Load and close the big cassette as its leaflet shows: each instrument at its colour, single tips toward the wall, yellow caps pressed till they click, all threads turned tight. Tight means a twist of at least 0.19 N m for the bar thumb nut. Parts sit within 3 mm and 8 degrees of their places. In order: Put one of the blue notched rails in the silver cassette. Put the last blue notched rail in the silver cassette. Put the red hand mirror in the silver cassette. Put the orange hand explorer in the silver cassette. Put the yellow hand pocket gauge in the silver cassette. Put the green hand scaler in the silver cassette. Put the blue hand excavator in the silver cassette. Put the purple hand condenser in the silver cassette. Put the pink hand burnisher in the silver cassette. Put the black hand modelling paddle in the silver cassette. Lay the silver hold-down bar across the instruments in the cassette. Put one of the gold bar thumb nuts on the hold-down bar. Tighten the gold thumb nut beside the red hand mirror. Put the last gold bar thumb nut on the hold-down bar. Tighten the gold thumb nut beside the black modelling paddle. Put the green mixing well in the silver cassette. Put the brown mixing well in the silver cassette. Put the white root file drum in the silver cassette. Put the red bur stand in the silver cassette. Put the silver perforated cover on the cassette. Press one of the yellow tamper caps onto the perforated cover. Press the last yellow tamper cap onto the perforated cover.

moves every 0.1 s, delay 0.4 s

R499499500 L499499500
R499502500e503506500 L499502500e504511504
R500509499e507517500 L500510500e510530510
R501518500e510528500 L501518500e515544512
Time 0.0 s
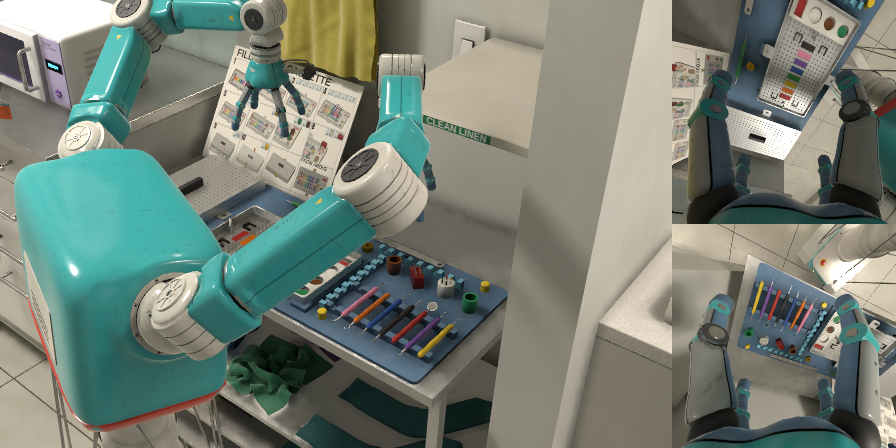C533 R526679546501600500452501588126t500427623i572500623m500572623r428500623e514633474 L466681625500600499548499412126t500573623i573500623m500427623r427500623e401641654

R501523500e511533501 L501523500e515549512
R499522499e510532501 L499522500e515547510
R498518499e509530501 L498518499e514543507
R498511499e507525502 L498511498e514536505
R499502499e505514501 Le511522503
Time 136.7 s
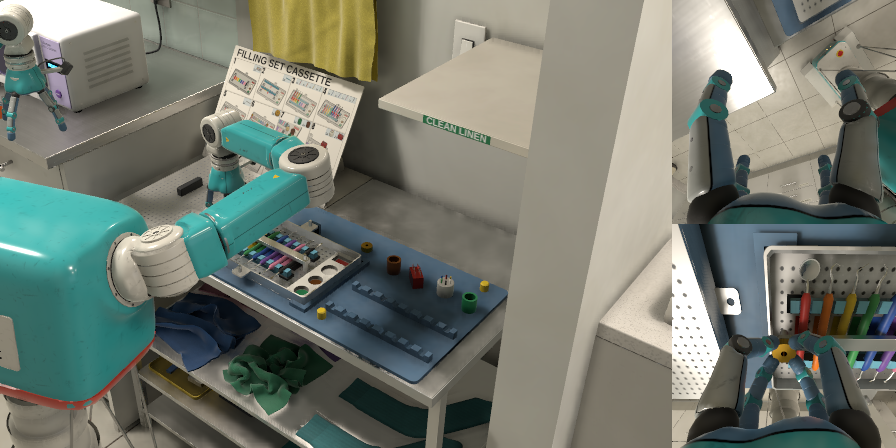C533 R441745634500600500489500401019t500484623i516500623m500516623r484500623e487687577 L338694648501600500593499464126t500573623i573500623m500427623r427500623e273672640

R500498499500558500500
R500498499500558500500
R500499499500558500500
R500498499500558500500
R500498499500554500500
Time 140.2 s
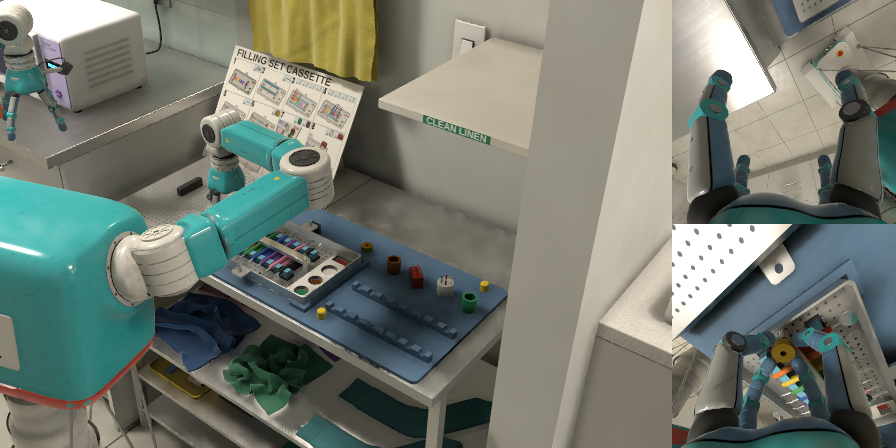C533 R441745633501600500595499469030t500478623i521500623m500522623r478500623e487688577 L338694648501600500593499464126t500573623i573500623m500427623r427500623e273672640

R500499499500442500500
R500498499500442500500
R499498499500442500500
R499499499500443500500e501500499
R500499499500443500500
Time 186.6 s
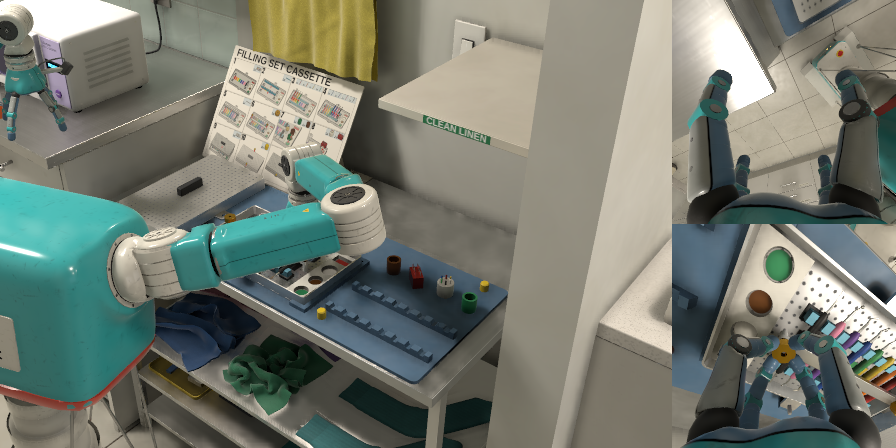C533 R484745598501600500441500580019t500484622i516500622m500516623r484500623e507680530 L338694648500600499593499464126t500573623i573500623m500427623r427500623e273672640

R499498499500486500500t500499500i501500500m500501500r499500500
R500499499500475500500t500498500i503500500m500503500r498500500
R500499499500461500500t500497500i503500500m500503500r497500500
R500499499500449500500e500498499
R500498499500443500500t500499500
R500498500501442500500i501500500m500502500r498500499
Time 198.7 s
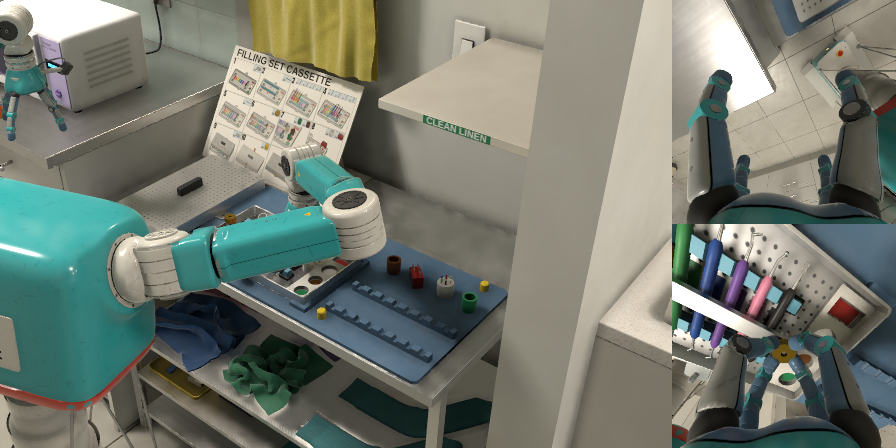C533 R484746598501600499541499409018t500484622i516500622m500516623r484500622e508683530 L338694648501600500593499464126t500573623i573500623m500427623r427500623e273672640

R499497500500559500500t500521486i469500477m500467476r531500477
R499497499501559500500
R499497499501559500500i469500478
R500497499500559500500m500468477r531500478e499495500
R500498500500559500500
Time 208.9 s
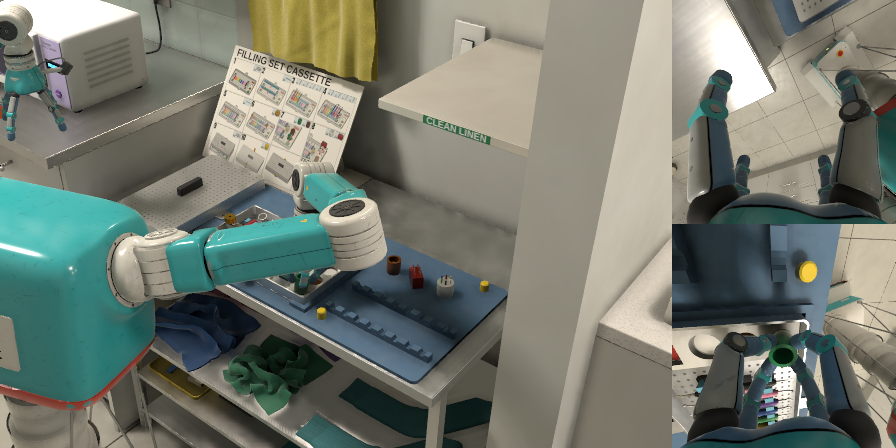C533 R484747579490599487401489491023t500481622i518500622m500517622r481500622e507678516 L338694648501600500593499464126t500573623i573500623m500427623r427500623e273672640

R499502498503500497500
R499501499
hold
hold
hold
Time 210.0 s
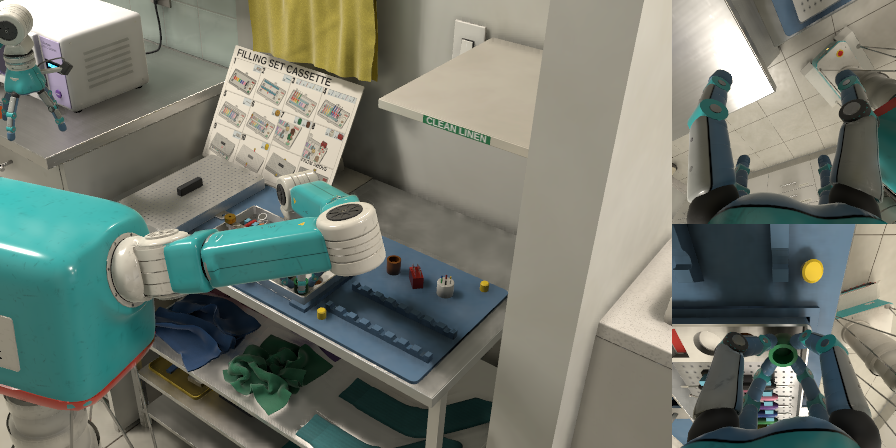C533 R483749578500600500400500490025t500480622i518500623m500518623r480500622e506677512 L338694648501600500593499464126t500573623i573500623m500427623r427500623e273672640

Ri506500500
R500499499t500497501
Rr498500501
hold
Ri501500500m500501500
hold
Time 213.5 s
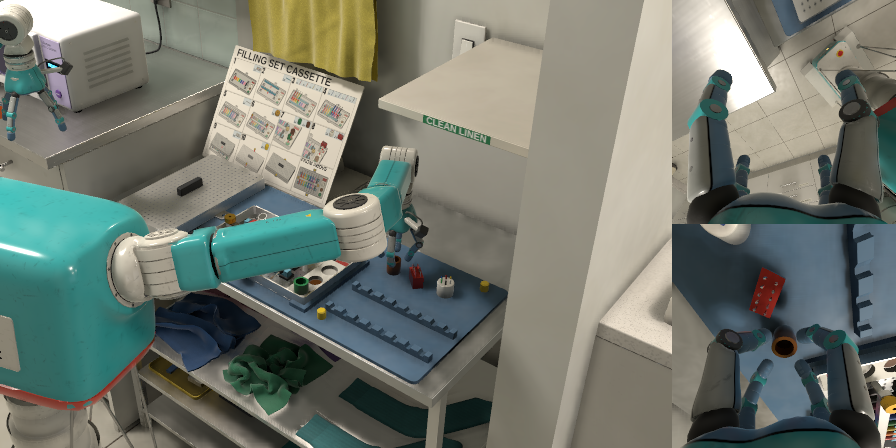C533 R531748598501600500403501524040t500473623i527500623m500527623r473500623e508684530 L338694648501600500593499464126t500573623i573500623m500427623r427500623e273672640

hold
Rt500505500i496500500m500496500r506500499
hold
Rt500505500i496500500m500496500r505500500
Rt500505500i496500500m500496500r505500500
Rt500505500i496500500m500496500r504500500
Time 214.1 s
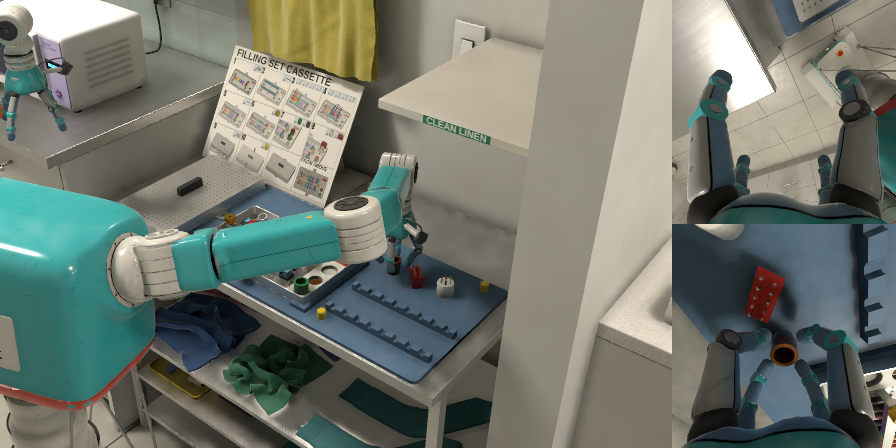C533 R531750598501600500403501524040t500473623i527500623m500527623r473500623e508685530 L338694648501600500593499464126t500573623i573500623m500427623r427500623e273672640

Rt500505500i496500500m500496500r505500500
Rt500500499i495500500m500501500r501500500
Rt500508496i489500495m500489495r512500494
R500499499500500501500t500516491i478500488m500477488r523500487
Rt500522487i470500480m500469480r531500479
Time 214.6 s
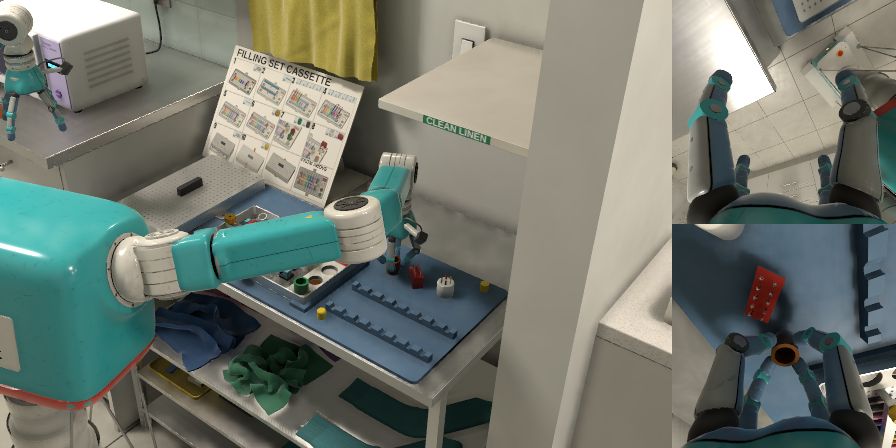C533 R531750598501600500403501524027t500481623i521500623m500522623r480500623e508685530 L338694648501600500593499464126t500573623i573500623m500427623r427500623e273672640

R500494499i471500481m500471481r530500480
R500487499i472500482m500471482r529500481
R494480498500499500500t500520488
R484476495499496501500
R469478491498493503500
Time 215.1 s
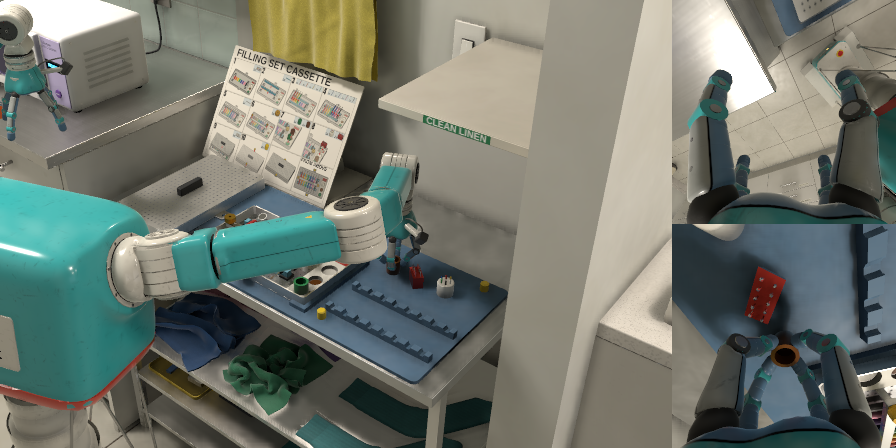C533 R531750598500600500403500524023t500483622i519500622m500519622r482500622e508685530 L338694648501600500593499464126t500573623i573500623m500427623r427500623e273672640

R453486488497489505500
R445494485496486505500
R443499484495485505500
R447502485495487506500
R457506488496490505500
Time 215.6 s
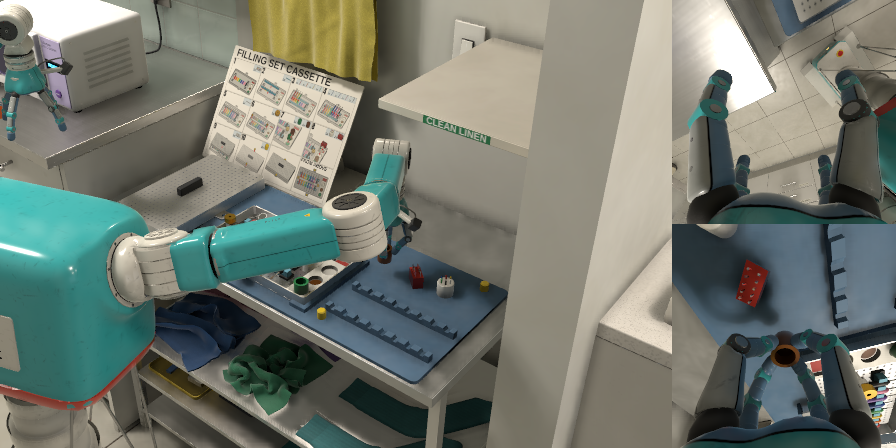C533 R521741595497600498401498517023t500483622i519500622m500519622r482500622e508681525 L338694648500600499593499464126t500573623i573500623m500427623r427500623e273672640

R469510492497493503500
R482512496498495502500
R492509498
hold
hold
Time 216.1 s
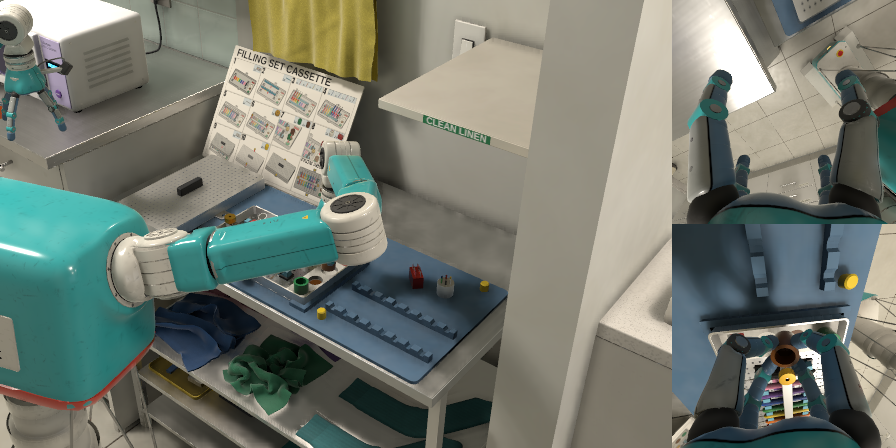C533 R494742588490599488401490494023t500483622i519500622m500519622r482500622e508680523 L338694648500600499593499464126t500573623i573500623m500427623r427500623e273672640

R500499499
hold
hold
R500501499
R501503500499500500500
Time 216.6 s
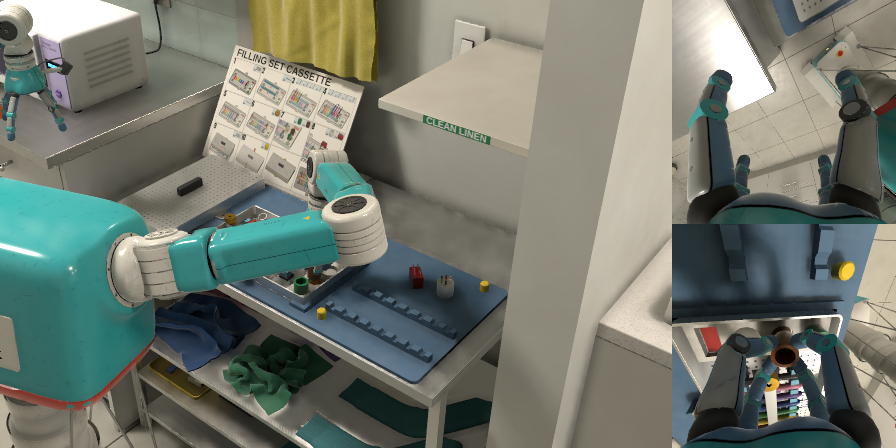C533 R491746587489599487401488491023t500483622i519500622m500519622r482500622e508681523 L338694648501600500593499464126t500573623i573500623m500427623r427500623e273672640

R501503500
R500502500
R500500500501500499500
R501500500502500498500
R499500499506500495500
R498501497509500493500
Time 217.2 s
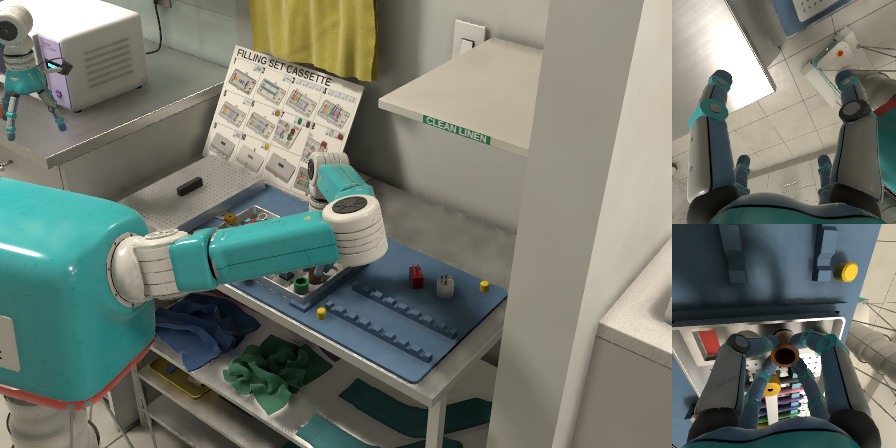C533 R491747587489598486401488491023t500483622i519500622m500519622r482500622e508682524 L338694648501600500593499464126t500573623i573500623m500427623r427500623e273672640

R498502496508500493500
R498502497506500495500
R499502498
R499501499501500499500
hold
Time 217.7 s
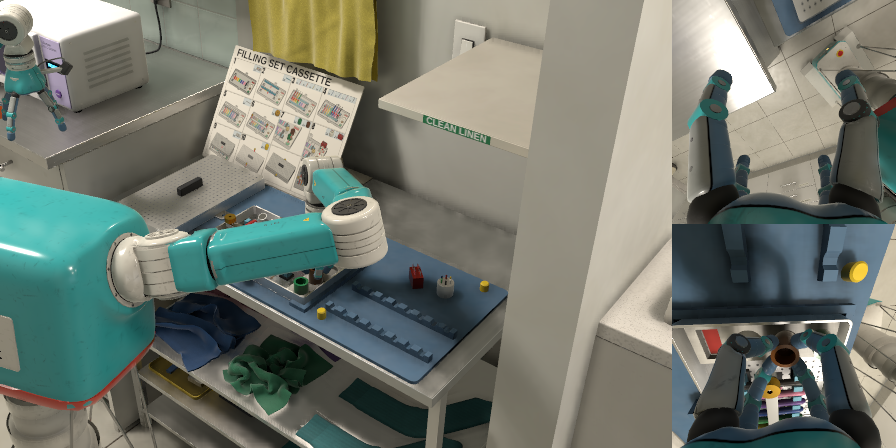C533 R491748587497600495401497490023t500483622i519500622m500519622r482500622e508680519 L338694648501600500593499464126t500573623i573500623m500427623r427500623e273672640

hold
hold
R500499499
hold
R500500499
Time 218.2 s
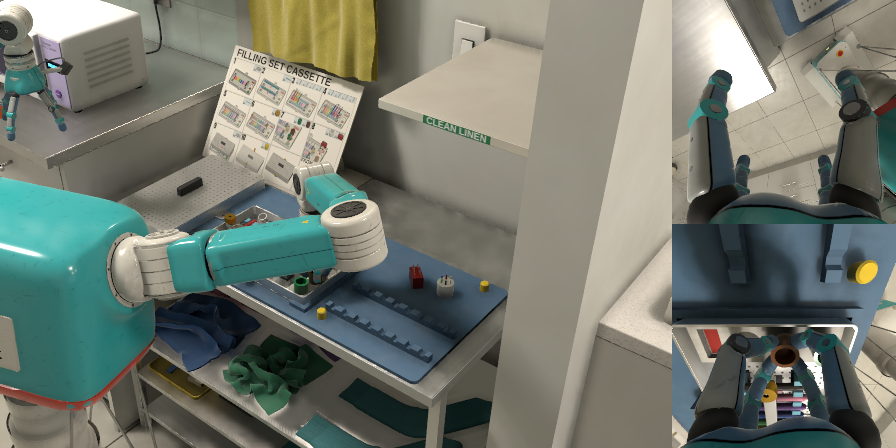C533 R490750587501600499400501490023t500483622i519500622m500519622r482500622e507680518 L338694648501600500593499464126t500573623i573500623m500427623r427500623e273672640

hold
hold
hold
hold
hold
hold
hold
Rt500520489i471500481m499472483
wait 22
Rt500512494i481500490m499482491r519500490
Rt500502499i496500499m500497499r504500499
Rt500499500i501500500m500501500r499500500
Rt500498500i502500500m500502500r498500500
Rt500497500i503500500m500503500r497500500
Rt500493500i506500500m500506500r493500500
Rt500491500i508500500m500508500r491500500
Ri506500500m500505500r493500500
hold
hold
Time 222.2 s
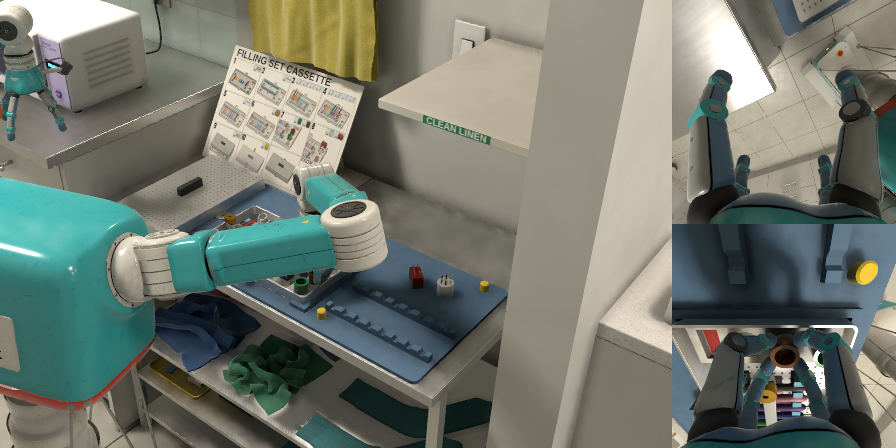C533 R490750587501600499400501490032t500478623i523500623m500524622r478500623e507680518 L338694648501600500593499464126t500573623i573500623m500427623r427500623e273672640

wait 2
R500496499m500501500
R500490499
R504484499500501500500
R515482498501505500500
R530485496500510500500
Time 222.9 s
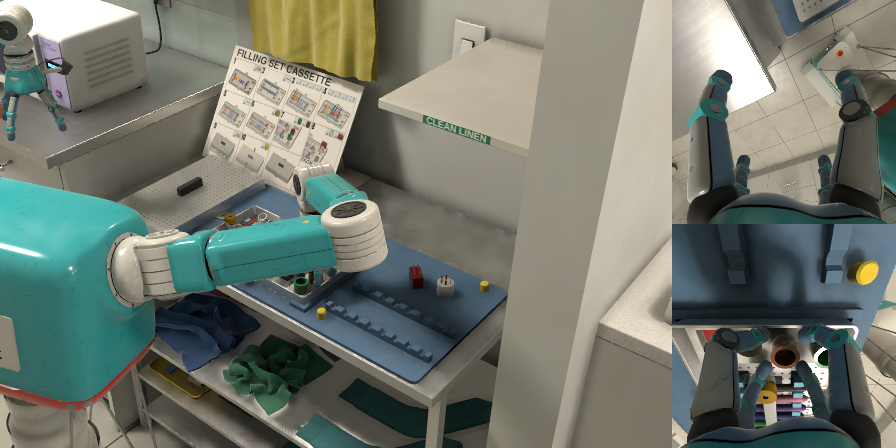C533 R491750587501600499400501490044t500471623i529500623m500529622r471500623e507680518 L338694648501600500593499464126t500573623i573500623m500427623r427500623e273672640

R543490494500515500500
R552495493500520500500
R556497493500523500500
R558498493500525500500
R559499493500525500500e501502506
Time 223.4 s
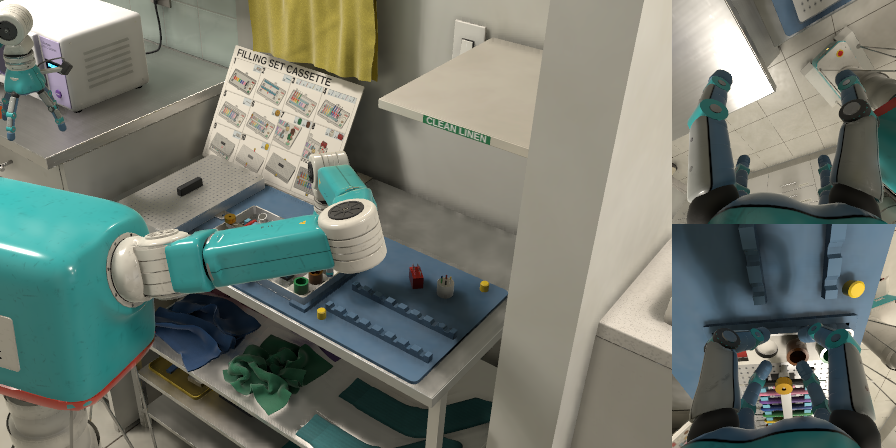C533 R503742585501600499400501505045t500471623i529500623m500530622r471500623e506678514 L338694648501600500593499464126t500573623i573500623m500427623r427500623e273672640

R558499493501525499500e502503510
R555498494501523499500e503506514
R549500493500519499500e503507517
R542502494500514499500
R532502496500510499500
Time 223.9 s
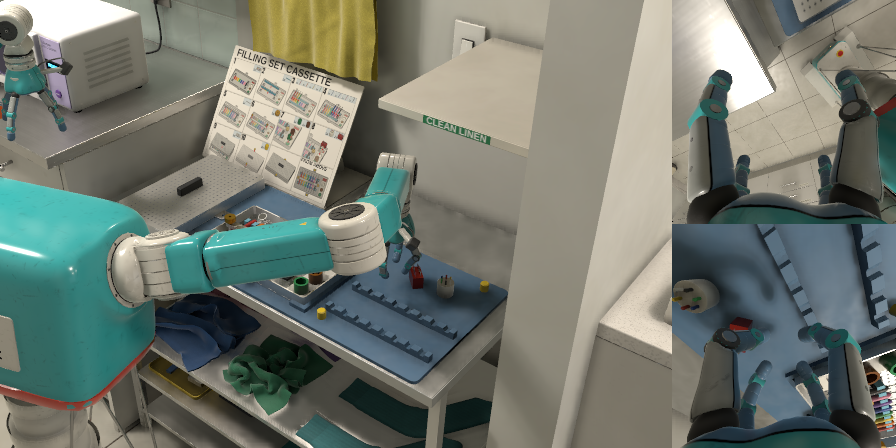C533 R534742582500600499413500549045t500471623i529500623m500530622r471500623e507679515 L338694648501600500593499464126t500573623i573500623m500427623r427500623e273672640

R521503497500507499500
R512504498
R504502499500501499500
hold
hold
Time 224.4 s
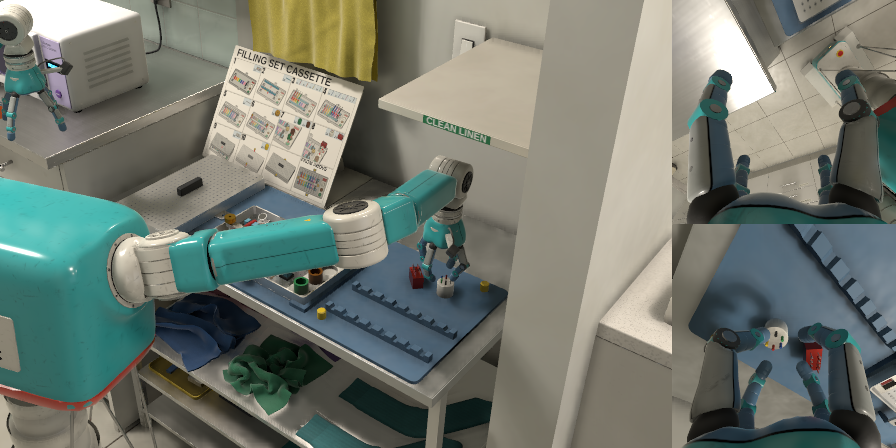C533 R555744579500600499428501569045t500471623i529500623m500530622r471500623e508683524 L338694648501600500593499464126t500573623i573500623m500427623r427500623e273672640

hold
hold
hold
R500498500
hold
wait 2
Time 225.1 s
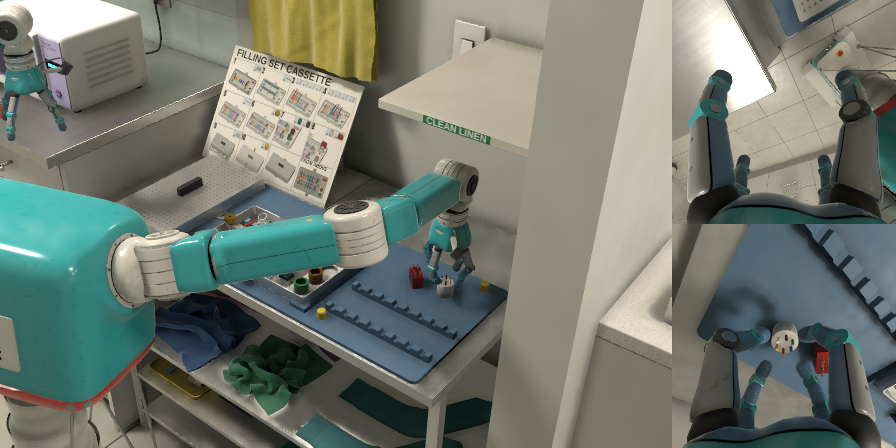C533 R556744579501600499428501570045t500471623i529500623m500530622r471500623e508684524 L338694648501600500593499464126t500573623i573500623m500427623r427500623e273672640

R499504499
R499510499500500501500
R499512499
R499510499
R499507499
R500505500
R500502500
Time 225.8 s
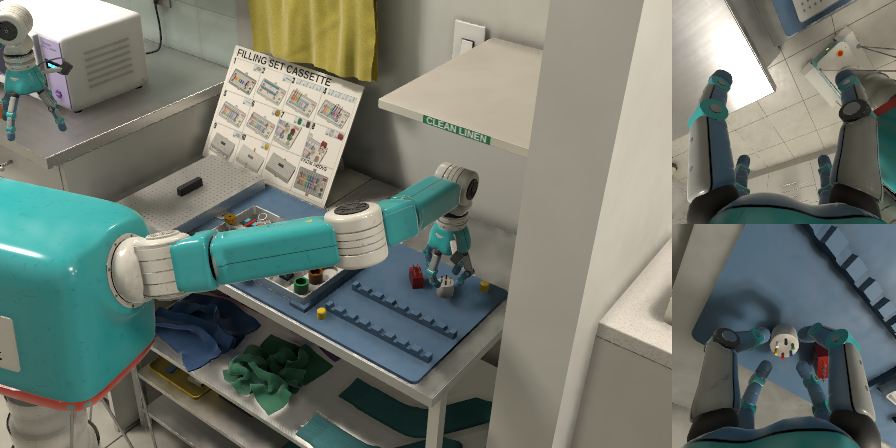C533 R556748579500600499428501570045t500471623i529500623m500530622r471500623e508685525 L338694648501600500593499464126t500573623i573500623m500427623r427500623e273673640

hold
hold
Rt500503500i497500500m500497500r504500500
Rt500504500i496500500
Rm500497500r504500500
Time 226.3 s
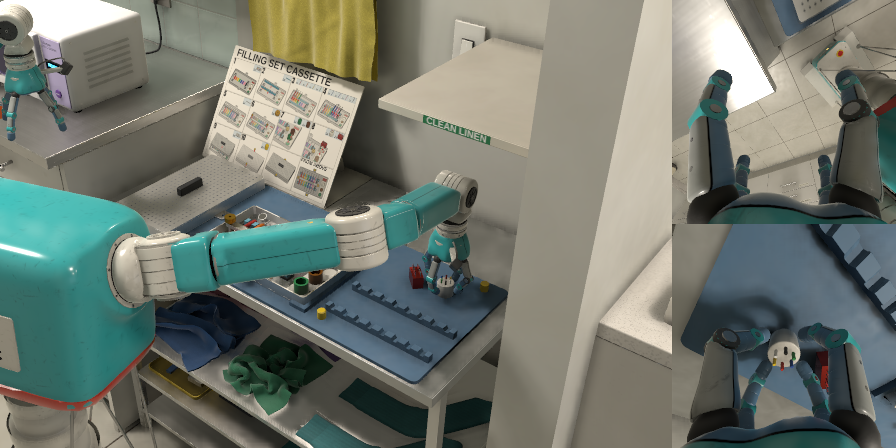C533 R556751579500600499428501570045t500471623i529500623m500530622r471500623e509686525 L338694648501600500593499464126t500573623i573500623m500427623r427500623e273672640

Rt500504500i496500500m500496500r505500500
Rt500504500i496500500
Ri496500500m500497500r505500500
Rt500504500i496500500m500497500r505500500
Rt500499500i501500500m500497500r501500500
Ri501500500m500496501r499500500
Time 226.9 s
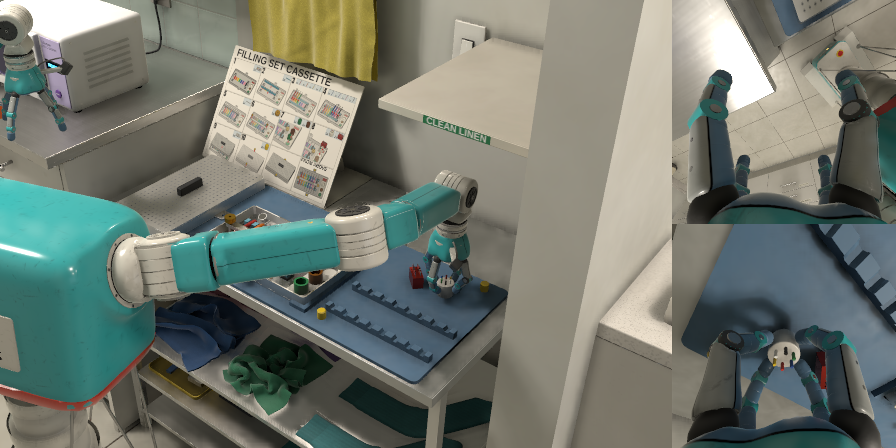C533 R556751579500600499428501570035t500477623i524500623m500525622r477500623e509686525 L338694648501600500593499464126t500573623i573500623m500427623r427500623e273672640

Rt500504499i494500498m500496499r507500498
Rt500513495i482500492m500485493r519500491
Rt500517492i476500488m500479488r525500487
R500498499
R500492499m500480489
R499484500t500516492i477500488m500479489r524500487
R494475501501497500500i476500488
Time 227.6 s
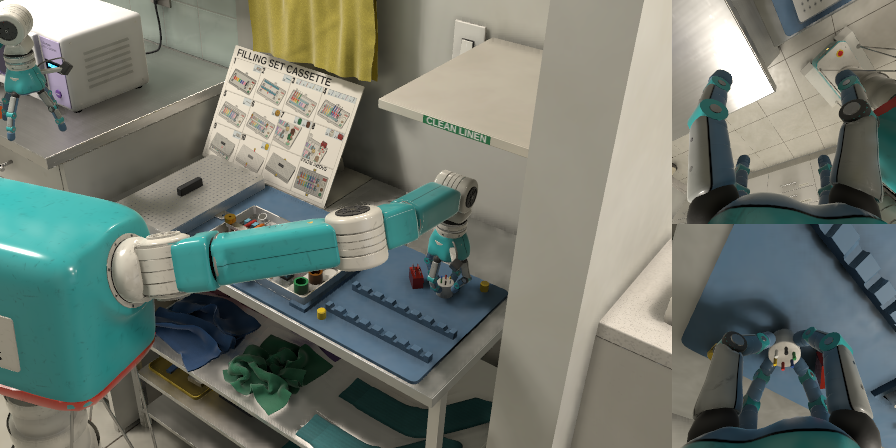C533 R556751579500600499428501570028t500479623i521500623m500521622r480500623e509686525 L338694648501600500593499464126t500573623i573500623m500427623r427500623e273672640

R485470503501493501500i476500487m500478488r525500486
R470474507500488503500t500517492i475500487
R455483513499482504500t500517491i475500486m500477487r526500485
R446491516499478504500t500518491i474500486
R442497516498475505500t500518490i474500485m500476487r527500484
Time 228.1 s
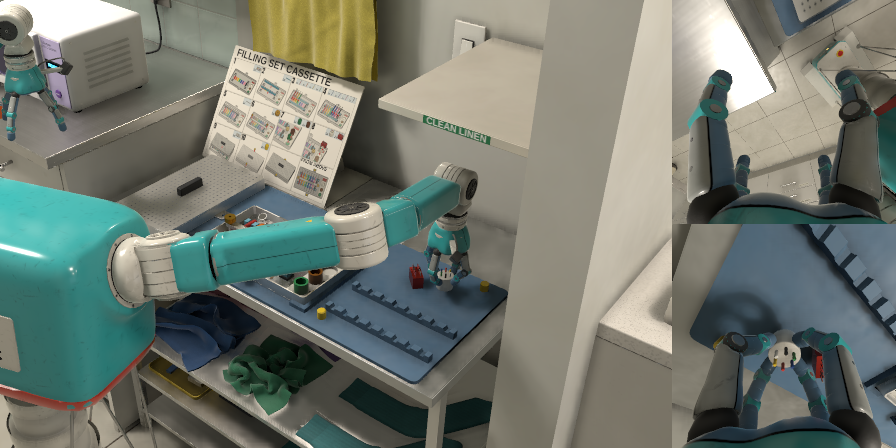C533 R554744580500600500426500567027t500480622i521500622m500520622r480500623e508683523 L338694648500600499593499464126t500573623i573500623m500427623r427500623e273672640

R442498516498474505500t500520489i471500483m500474485r530500482
R443499516498474505500t500521488i470500482m500473483r531500480
R444501516497476504500e500499515
R448505514497479504500e500500519
R459510511498484503500
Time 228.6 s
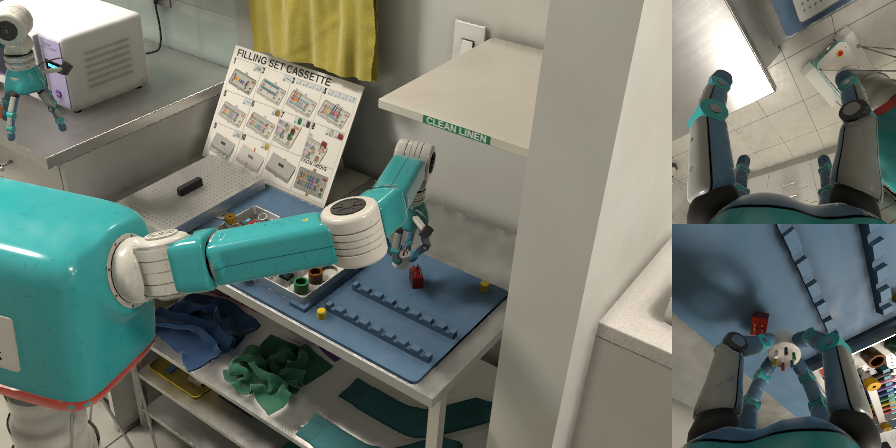C533 R527738587493600496406495535027t500480622i521500622m500520622r480500623e507680521 L338694648500600500593499464126t500573623i573500623m500427623r427500623e273672640

R470516508498488502500
R483516505499492501500
R493513502500496501500
R498506500500498501500
hold
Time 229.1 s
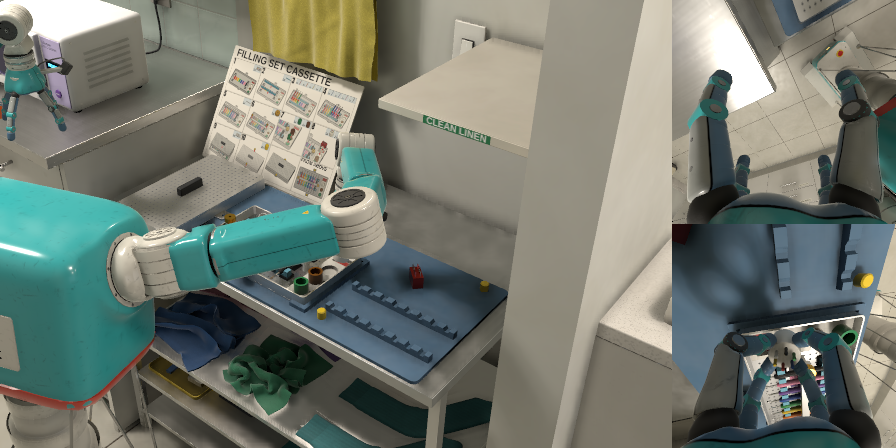C533 R501741595490599488401490497027t500480622i521500622m500520622r481500623e508681530 L338694648501600499593499464126t500573623i573500623m500427623r427500623e273672640

R500499499
hold
hold
hold
R500501499501501500500
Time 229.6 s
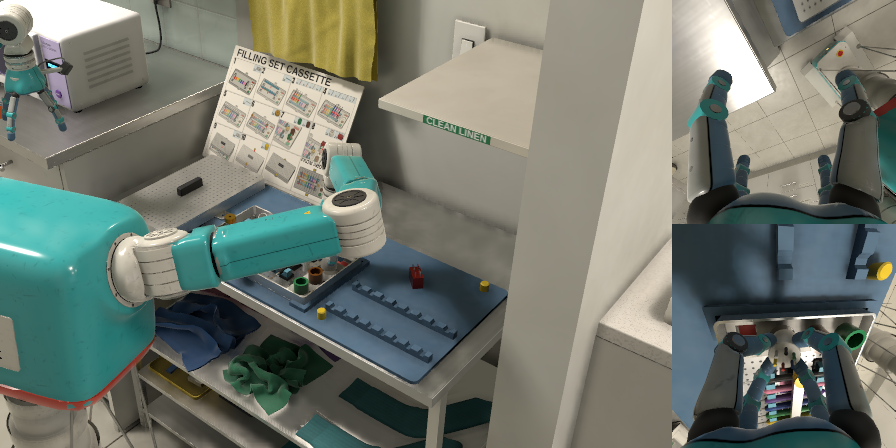C533 R497746596490598486401488491027t500480622i521500622m500520622r481500623e508683531 L338694648501600500593499464126t500573623i573500623m500427623r427500623e273672640

R500504499502501501500
R500504499502501501500i470501481m500473484r530501480
R500501500i470501481r530501480
R500500501501500499500i470501481r530501480
R500500501502500498500i470501481r530501480
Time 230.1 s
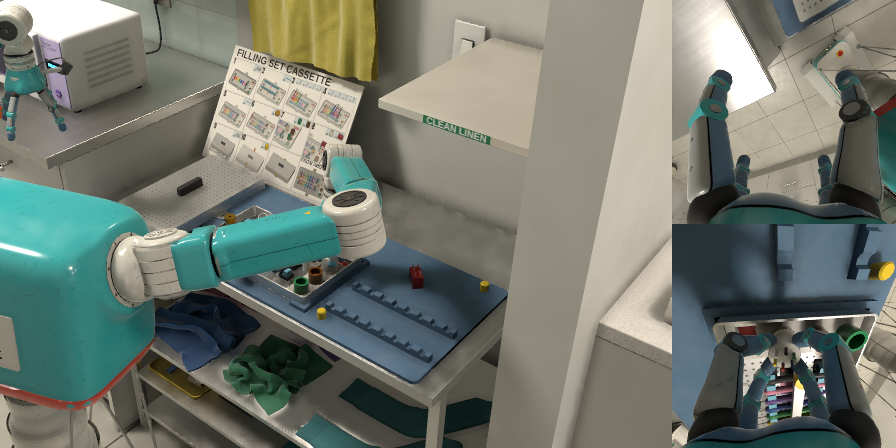C533 R498748596489599488401488491027t500480622i521500622m500520622r481500623e508683530 L338694648501600500593499464126t500573623i573500623m500427623r427500623e273672640

R499500498505500495500i470501482r530501481
R498501497509500493500i470502482m500473485r530502481
R498503497509500493500i470502482r530502481
R498503497506500495500i470502482r530502481
R499502498i470502481r530502480
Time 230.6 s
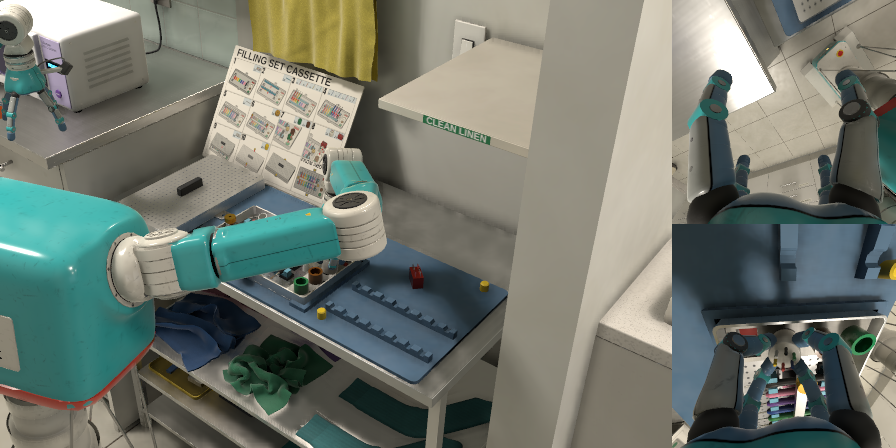C533 R498749596492599492401491491027t500480622i521500622m500520622r481500623e508683529 L338694648501600500593499464126t500573623i573500623m500427623r427500623e273672640

R500501499501500499500i470502481r530502480
Ri470502481r530502480
R500500499i470502482r530502480
Ri470502482r530502480
Ri470502482r530502480
